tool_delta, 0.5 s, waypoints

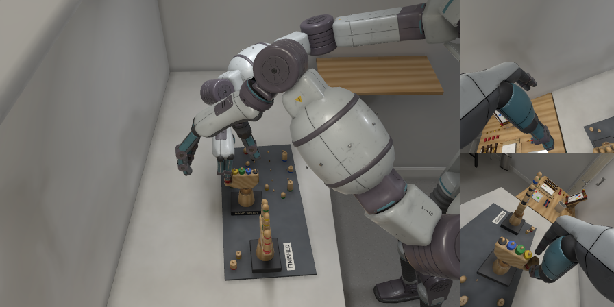R -64 1026 988, -1 100 0, -2 0 -100, 15, tips 21 33 153, 23 83 155, 9 55 93. L -53 645 655, 0 100 0, 99 0 13, 119, tips 22 14 152, 30 -130 154, 6 -130 154. Base. Camera 1215, -4 69 72, 100 5 0

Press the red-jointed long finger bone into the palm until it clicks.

R498477485484500500499t500500500i500500500m500500500 L500500500 B500500500
